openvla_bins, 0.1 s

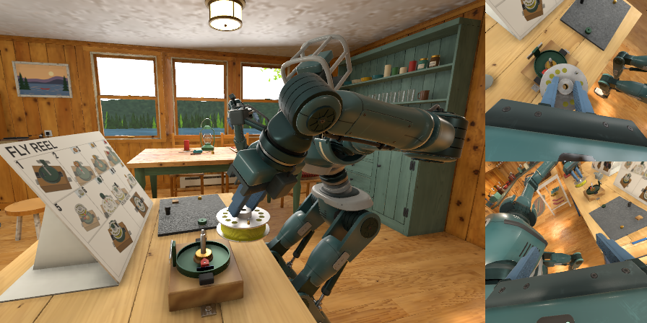R 12 -173 1035, 24 58 -78, -96 25 -11, 110. L 1 79 404, -39 72 58, 75 -12 65, 29. Base. Camera 305, 1 -98 -18

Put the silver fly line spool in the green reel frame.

128 128 128 128 128 128 255 120 128 130 128 128 128 0 128 128 128
